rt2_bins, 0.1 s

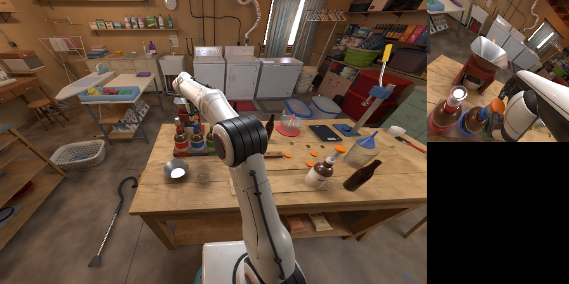R 783 223 274, 1 -1 -100, 97 -26 2, 22, tips 24 36 154, 24 94 156, 9 64 90, -14 61 80, -31 59 73. Base. Camera 25 153 748, 75 -4 -66, -5 -100 0

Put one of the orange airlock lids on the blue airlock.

0 129 128 130 128 128 128 218 128 122 130 127 134 130 128 128 128 128 128 128 128 128 128 128 128 128
